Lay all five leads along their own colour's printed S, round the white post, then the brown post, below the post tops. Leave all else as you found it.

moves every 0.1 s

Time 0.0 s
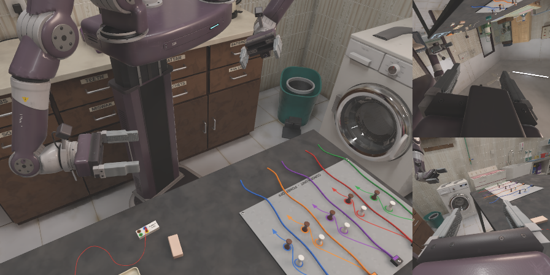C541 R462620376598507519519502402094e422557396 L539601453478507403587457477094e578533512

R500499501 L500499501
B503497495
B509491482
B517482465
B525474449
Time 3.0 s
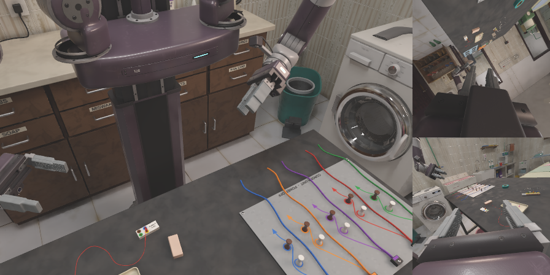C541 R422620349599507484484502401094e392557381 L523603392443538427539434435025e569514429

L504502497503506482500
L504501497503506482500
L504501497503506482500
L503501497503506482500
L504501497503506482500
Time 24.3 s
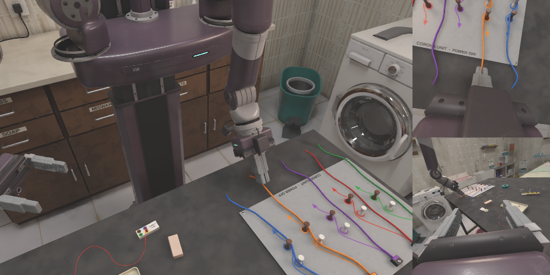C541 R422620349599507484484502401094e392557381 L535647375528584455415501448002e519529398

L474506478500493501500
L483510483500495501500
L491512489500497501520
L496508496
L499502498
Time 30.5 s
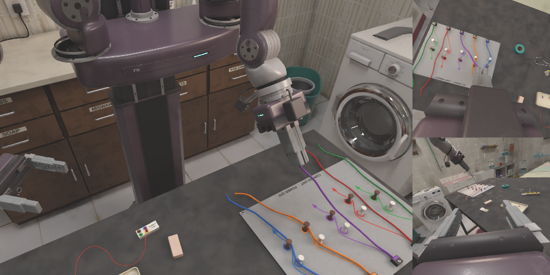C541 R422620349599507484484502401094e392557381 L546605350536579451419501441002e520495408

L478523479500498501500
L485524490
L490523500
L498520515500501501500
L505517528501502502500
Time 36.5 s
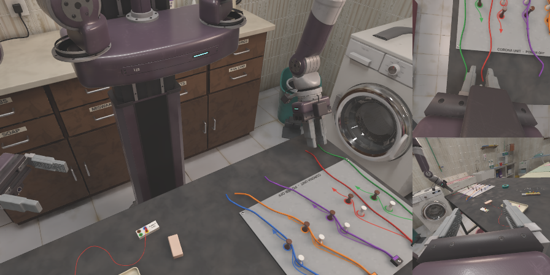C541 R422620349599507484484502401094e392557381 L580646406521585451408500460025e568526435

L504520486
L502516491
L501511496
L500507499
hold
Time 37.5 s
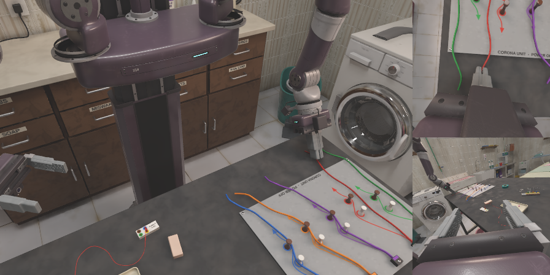C541 R422620349599507484484502401094e392558381 L580652402521585451408500461002e569534431

hold
hold
hold
L498491498500497500500
L494479495500495500500
L490468491500493500500
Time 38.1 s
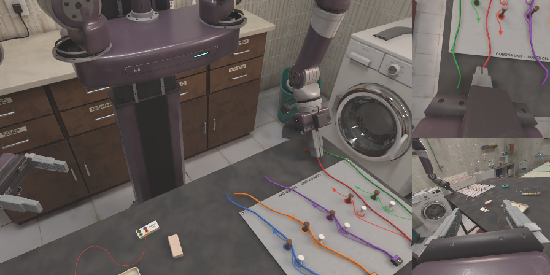C541 R423620349599507484484502401094e392558381 L579648401522585452409500458002e567530429

L487463488499493500500
L488460485499494499500
L491459483498496499500
L494460482498498500500
L497463483498499500500
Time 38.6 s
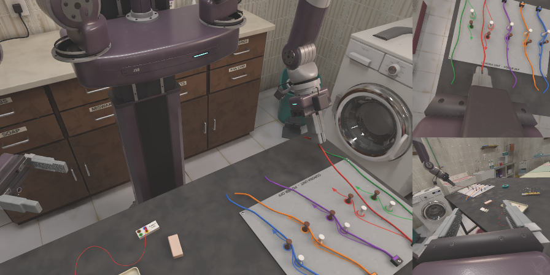C541 R422620349599507484484502401094e392558381 L574628394528584453414501449002e554511424

L499468485498500499500
L500473487
L500484493
L500494498
L500499500499500500500
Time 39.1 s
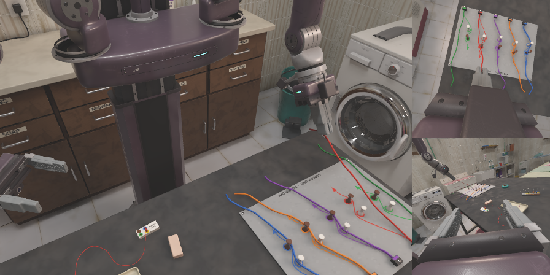C541 R422620349599507484484502401094e392558381 L573618388529583452414501449002e548501425

L501500500
hold
hold
hold
L498487490499500500500
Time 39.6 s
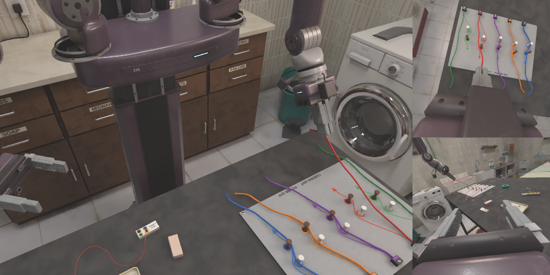C541 R422620349599507484484502401094e392557381 L573617388529582451414500449002e548501425

L496474478498499499500
L492468468498498499500
L487471462498497499500
L482481460498496499500
L478493461498496500500
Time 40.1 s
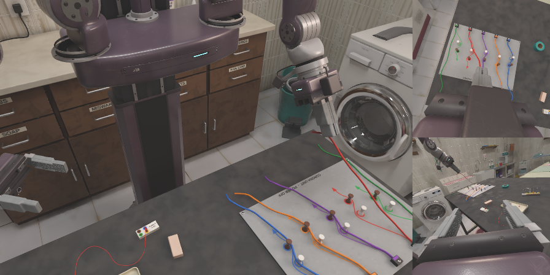C541 R422620349599507484484502401094e392557381 L566605370534580451417501444002e535493421

L475507466499497500500
L474517473499497500500
L478523482499498501500
L484524490500499501500
L492523503501500501500
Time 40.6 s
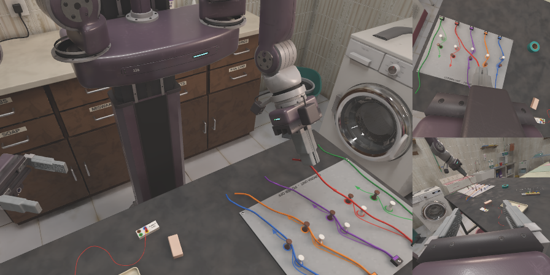C541 R422620349599507484484503401094e392557381 L555615359536581452420500441002e528501408

L500520515501501501500
L510517528501502501500
L519512536501503501500
L527501536501503501500
L533490532500504500500
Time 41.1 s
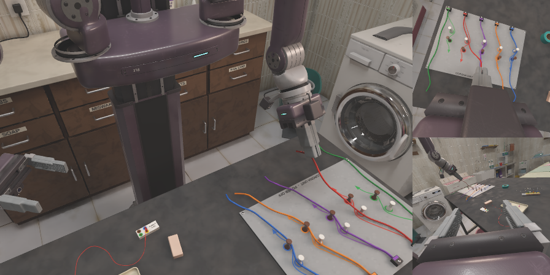C541 R422620349599507484484502401094e392557381 L564620373532582452417500445002e537505412

L538480524499506499500
L542477519499507499500
L548479514499508499500
L551485511499509498500
L552495510499509498500
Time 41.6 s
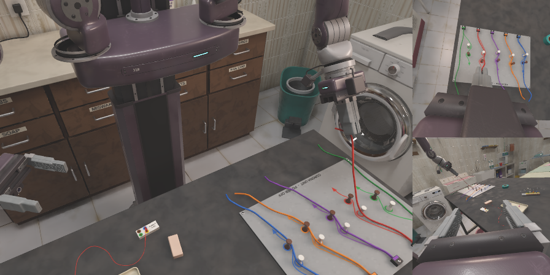C541 R422620349599507484484502401094e392558381 L587610380525580446410500457002e552499426

L551503511499509499500
L546513514499508499500
L539522518500506499500
L529532521500504499500
L520538523501502500500
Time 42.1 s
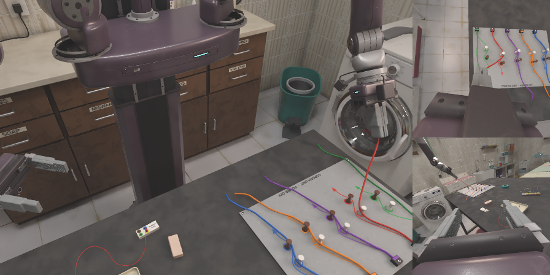C541 R422620349599507484484502401094e392558381 L608622388519580442405500468002e571509432

L508541522502500500500
L496540521503498500500
L479538518503496500500
L466535516504495501500
L457528511504495501500
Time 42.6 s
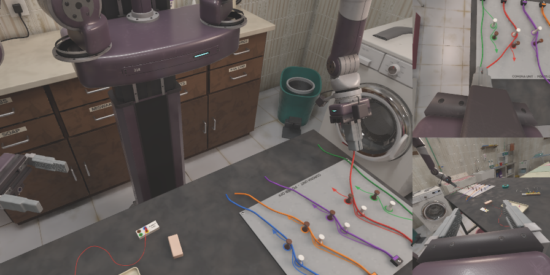C541 R422620349599507484484502401094e392557381 L600641398521583448407500463002e575524434

L451522507504494501500
L448516501503494501500
L448511495501494501500
L451505487500493501500
L455502482500492501500
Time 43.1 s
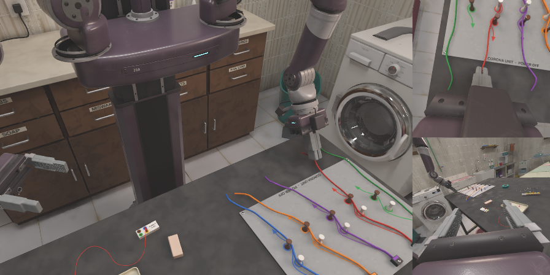C541 R422620349599507484484502401094e392557381 L574648396526585453412500452002e564529424

L463502480500492500500
L471505481499492500500
L481509485499494500500
L489512490500497501520
L495509496500499501500
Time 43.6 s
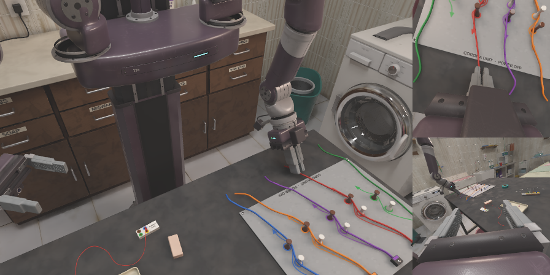C541 R422620349599507484484503401094e392557381 L562652388531585457418501443020e549533409

hold
hold
hold
hold
L503488503500500500504
L507477508
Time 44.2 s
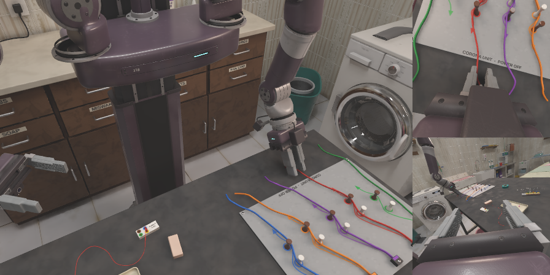C541 R422620349599507484484503401094e392558381 L563651388530585456418500443025e549532409

L516474517
L524478526
L531485533
L534492535
L534498535
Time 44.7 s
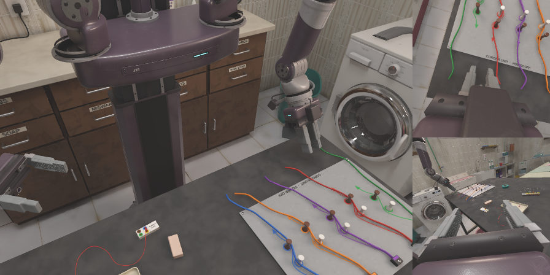C541 R422620349599507484484502401094e392558381 L575641400530585456418500443026e561523425

L531502533501501500500
L525504528
L520504522
L512503513
hold
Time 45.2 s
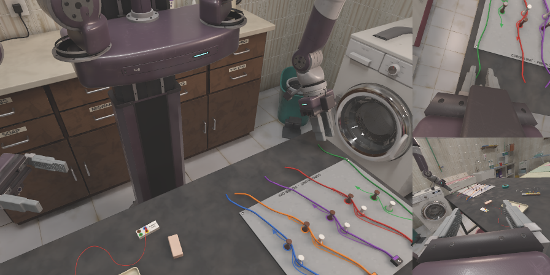C541 R422620349599507484484502401094e392558381 L587643412529585456417500444026e570524439

hold
hold
hold
hold
hold
hold
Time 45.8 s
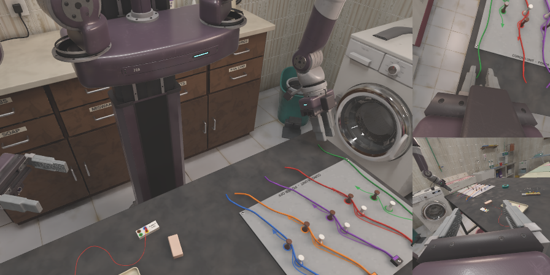C541 R422620349599507484484502401094e392558381 L587643412529585456417500444026e570524439

L504509493500498500500
L509519487
L509521488500498500500
L506517493
L503512497
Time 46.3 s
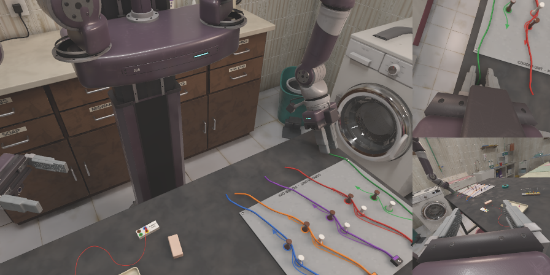C541 R422620349599507484484502401094e392557381 L590651408531585457419500442026e571532434

L501507500
L500503501
hold
hold
L500501501500500500474
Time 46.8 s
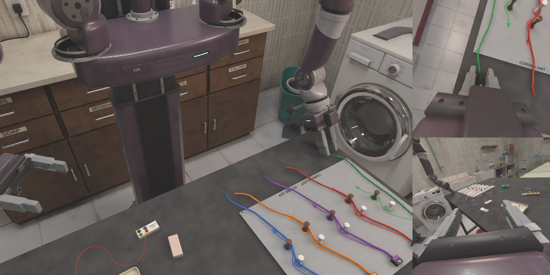C541 R422620349599507484484502401094e392558381 L590652408531585457419500442026e572534434

hold
L500501501
hold
hold
hold
L501489500500502500500
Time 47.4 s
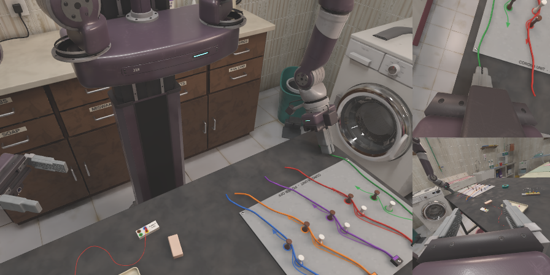C541 R422620349599507484484502401094e392558381 L590652408531585457418500442002e571534434

L501476499500505499500
L501464498499507499500
L499458495498508499500
L499454491498506499500
L499455487498504500500
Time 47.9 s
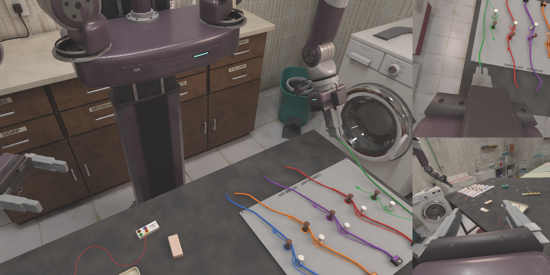C541 R422620349599507484484502401094e392558381 L590634405528583453413501450002e568517436

L498459483498502500500
L498462481498500499500
L498467482498498499500
L498473486498498500500
L499484491
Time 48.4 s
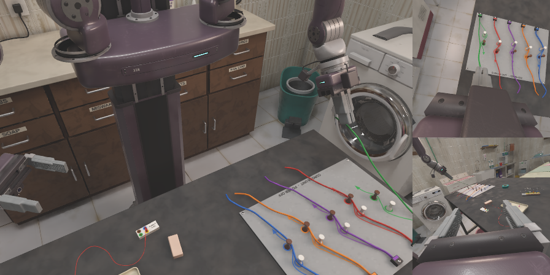C541 R422620349599507484484502401094e392558381 L589615396530582451414500449002e558501433

L500494497
hold
hold
hold
hold
L499487489499499499500
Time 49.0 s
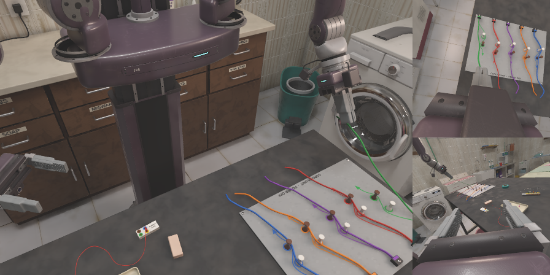C541 R422620349599507484484502401094e392557381 L589615396529582450414500449002e558500433

L499474477498499499500
L496468467498498499500
L493469462498497499500
L488475456497497499500
L483483454497496499500
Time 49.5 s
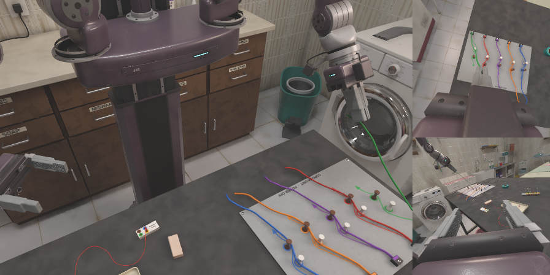C541 R422620349599507484484502401094e392557381 L586601379534579449416501445002e546492428

L478494455498495499500
L474503456499495500500
L473513461499496500500
L474520466499497500500
L477525475500498500500
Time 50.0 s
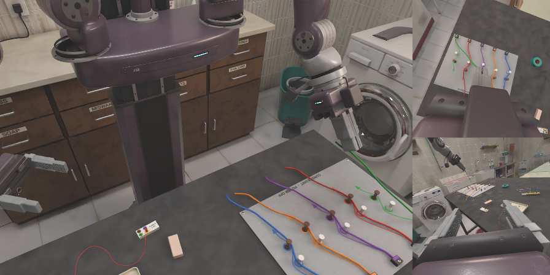C541 R422620349599507484484502401094e392557381 L573604357539578451421500438002e536497414

L482526484500499501500
L488525497500500501500
L493522510501501501500
L500519525501502501500
L506515538502503502500
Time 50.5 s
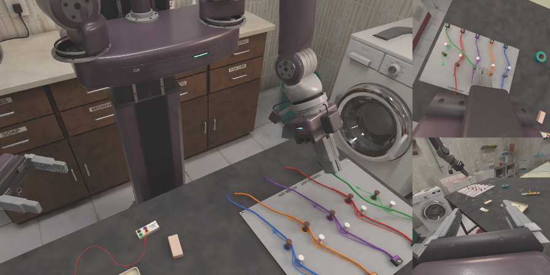C541 R422620349599507484484503401094e392557381 L567617357537580452421500438002e535505407

L513509545502503502500
L521501547501503501500
L528491541501504500500
L534481534500505499500
L539476525499505499500
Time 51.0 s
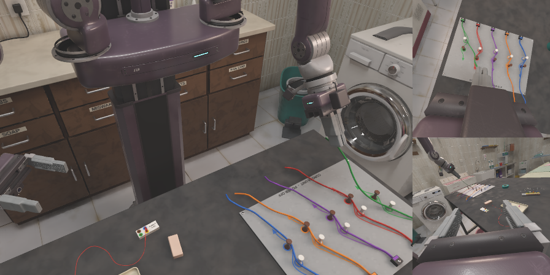C541 R422620349599507484484502401094e392558381 L578615378532581451417500445002e546502421

L543475520499506499500
L547479518499507498500
L549485517499508498500
L551493515498509498500
L551499514498509499500
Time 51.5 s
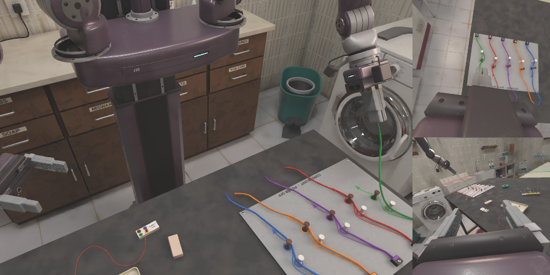C541 R422620349599507484484502401094e392558381 L600606385528579445411500455002e561498432

L549505514498508499500
L546512515499507499500
L539522518500506499500
L531530522501504499500
L522537524
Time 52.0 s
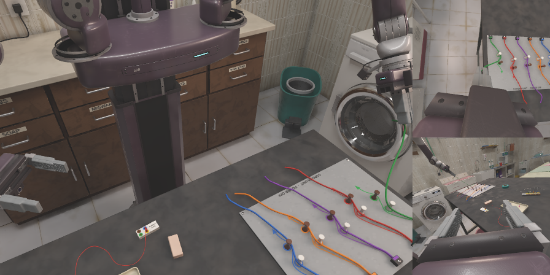C541 R422620349599507484484502401094e392558381 L624613393520578441406499467002e579511439

L513541523501500500500
L500542522502499500500
L488540520503498500500
L474537518504496500500
L464533515504495501500
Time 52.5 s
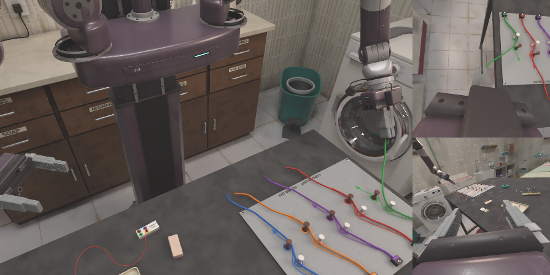C541 R423620349599507484484502401094e392557381 L624636405521580444406500465002e584526443

L456527510504495501500
L452522505503495501500
L450517500503495501500
L449512495503495501500
L449506488502495502500
